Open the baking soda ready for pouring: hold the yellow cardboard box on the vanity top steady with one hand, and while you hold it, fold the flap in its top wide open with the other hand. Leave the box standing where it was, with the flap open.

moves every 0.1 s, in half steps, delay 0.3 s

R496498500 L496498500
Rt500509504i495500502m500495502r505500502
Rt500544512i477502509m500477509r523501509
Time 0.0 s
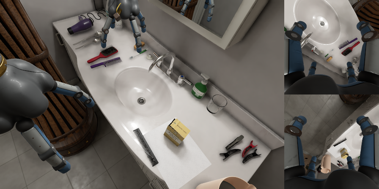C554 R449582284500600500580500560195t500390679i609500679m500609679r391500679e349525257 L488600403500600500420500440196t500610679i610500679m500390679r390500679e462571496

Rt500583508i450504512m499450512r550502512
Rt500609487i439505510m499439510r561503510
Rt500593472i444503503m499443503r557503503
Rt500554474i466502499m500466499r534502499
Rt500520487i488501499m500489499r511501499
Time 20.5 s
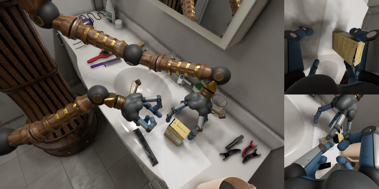C554 R530650327591542491501478402014t500500679i534500632m500534632r465500632e372651297 L564668326464586462510463407152t500585679i587500679m500413679r413500679e497624401

Lt500498500i494500500m500506500r506500500
Lt500492500i489500500m500511500r510500500
Lt500490500i488500500m500512500r512500500
Lt500492500i489500500m500511500r511500500
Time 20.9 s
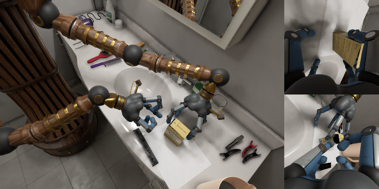C554 R530650327591542491501478402014t500500679i534500632m500534632r465500632e372651298 L563670325463585462510463408143t500581679i581500679m500419679r419500679e497625401

Lt500506500i495500500m500505500r499500500
L494498503t500499500i499500500m500501500r502501500
Lt500495500i495500500m500505500r507501500
Li494500499m500506499r509501499
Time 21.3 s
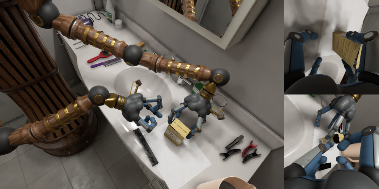C554 R530650327591542491501478402014t500500679i534500632m500534632r465500632e372651298 L563670325464585462510463408123t500574679i569500679m500431679r427499679e497624401

Lt500493499i493500499m500507499r510501499
Lt500493499i495500499m500505499r510502499
hold
hold
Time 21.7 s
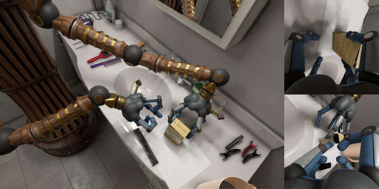C554 R530650327591542491501478402014t500500679i534500632m500534632r465500632e372651298 L563670325464585462510463408119t500574679i564500678m500436678r429498679e497625401

Lt500494500r508504500
hold
hold
hold
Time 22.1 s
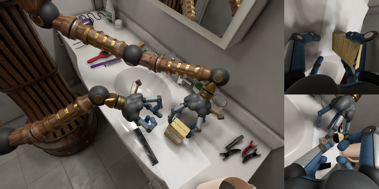C554 R530650327591542491501478402014t500500679i534500632m500534632r465500632e372651298 L563670325463585462510463408114t500573678i560500678m500440678r430498678e497625401

R498498502
hold
hold
hold
hold
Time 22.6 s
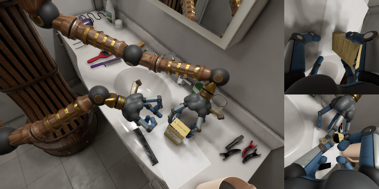C554 R530651327591542491501478402014t500500679i534500632m500534632r465500632e372651298 L563670325463585461510463408114t500573679i560500678m500440678r429498679e497625401

hold
hold
R506502497
R515506492
R521506492
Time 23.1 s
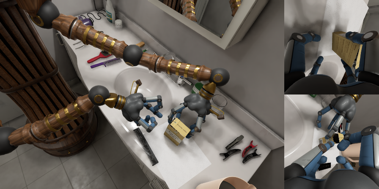C554 R530650327591542491501478402014t500500679i534500632m500534632r465500632e372651298 L563670325463585461510463408114t500573679i560500678m500440678r429498679e497625401

R521508492
R519506492
R519504492
R523502487500500500500
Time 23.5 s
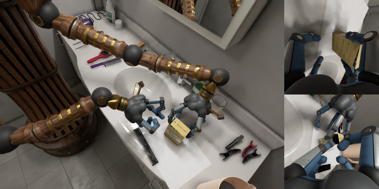C554 R534652325590542491501478402014t500500679i534500632m500534632r465500632e374649299 L563670325463585461510463408114t500573679i560500678m500440678r429498679e497625401

R524500481e520472502
R522496480
R520490480
R516480484
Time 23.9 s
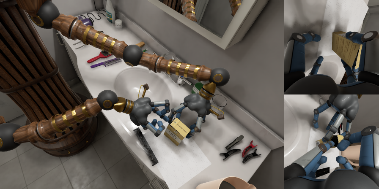C554 R539654323590542491501478402014t500500679i534500632m500534632r465500632e377647301 L563670325463585461510463408114t500573679i560500678m500440678r429498679e497625401

R512468485 Lr509505499
R510458485
R510456485
R516456482
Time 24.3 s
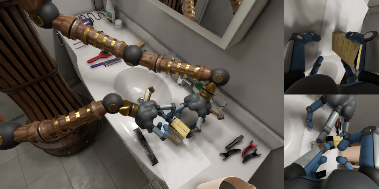C554 R544652319590542491501478402014t500500679i534500632m500534632r465500632e381641301 L563670325463585461510463408114t500573679i560500678m500440678r429498679e497625401

R522458478e524450501
R529464471
R533470466
R534484464
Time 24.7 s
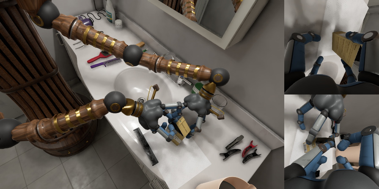C554 R548643315590542491501478402014t500500679i534500632m500534632r465500632e384635300 L563670325463585462510463408114t500573679i560500678m500440678r430498679e497625401

R536492464
R534502464
R529510469
R521516474
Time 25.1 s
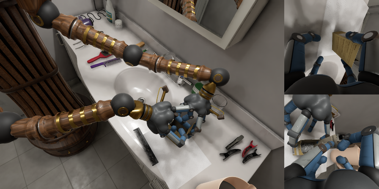C554 R556637307590542492501478402014t500500679i534500632m500534632r465500632e389624302 L563670325463585461510463408114t500573679i560500678m500440678r430498679e497625401

R518520478
R511516487
R501510494
R496504498
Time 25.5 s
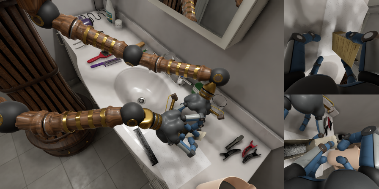C554 R564639300590542492501478402014t500500679i534500632m500534632r465500632e395617309 L563670325463585461510463408114t500573679i560500678m500440678r430498679e497625401

hold
R494498501
hold
R492496503
